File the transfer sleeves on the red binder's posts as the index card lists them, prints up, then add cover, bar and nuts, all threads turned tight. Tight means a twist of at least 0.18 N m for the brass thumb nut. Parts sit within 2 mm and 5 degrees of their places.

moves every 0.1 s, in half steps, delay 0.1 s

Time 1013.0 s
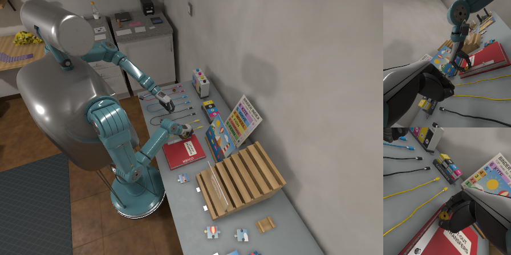C554 R489745411499600501593500538018t514530624i524563625m506563625e429701339 L465727446532593481420537547000t514461624i521452625m504451625e376658499

hold
R501502498498506499500t503511497m500494497
hold
hold
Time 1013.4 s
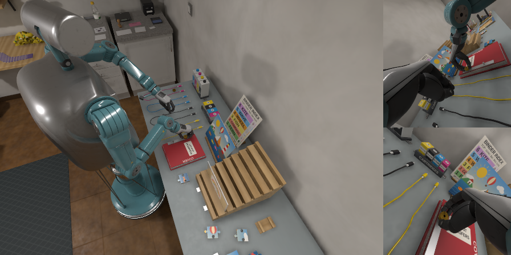C554 R489745411500600501597500525018t515530624i524563625m506563624e429702341 L465727446532593481420537547000t514461624i521452625m504451625e376658499

Rt501506499i500497499m500497499e506500496
Rt499500500i500499500m500500501e514498493
Rt499499500i500501500m500501500e518498490
R500500500t499499500i500502500m500502500e520498489
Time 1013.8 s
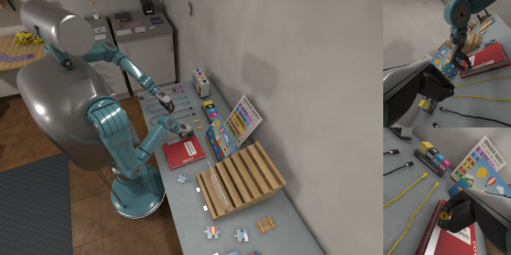C554 R489745411500600500597500525020t515528624i524564625m506564625e431701340 L465727446532593481420537547000t514461624i521452625m504451625e376657499

R501484498t500498500i500503500m500502500e525500487
R501464498t500497500i500503500m500503500e536498483 Li501497500
R506446496503494497500t500496500i500505500m500505500e542494475 Li501497500
R513436491505488494500i500504500e536492468 Li501497500
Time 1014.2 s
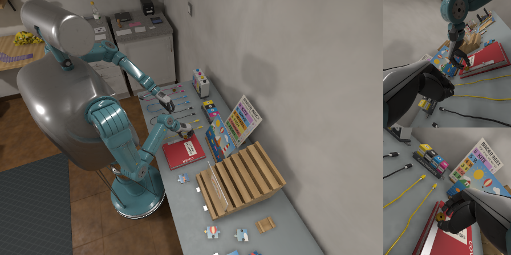C554 R490738410501600501596499527027t514525624i524568625m506567625e438701336 L465727446532593481420537547000t514461624i522452625m504451625e376658499

R522434481509480489500t501498500e530488452
R525436474512476483500e530482434 Li500497500
R524442467513472482500e528474418 Li500497500
R519450463513470482500 Li500497500
